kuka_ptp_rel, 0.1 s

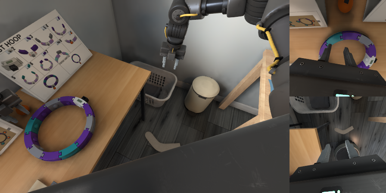R joints 98 30 -117 85 -68 9 -5, 581 -284 129, 0 0 -100, -51 -86 0, 48. L joints 101 55 -118 103 -70 1 -7, 485 417 125, 0 0 -100, 59 -81 0, 39. Torso joints 735. Head -16 58. Camera 117 -20 656, 51 -14 -85, -27 -96 0

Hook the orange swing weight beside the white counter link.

R: PTP_REL {A1 -0.02, A2 -0.10, A3 0.01, A4 -0.17, A5 -0.01, A6 0.08, A7 -0.06}
L: PTP_REL {A1 0.00, A2 -0.05, A3 0.00, A4 -0.02, A5 -0.01, A6 0.01, A7 0.03}
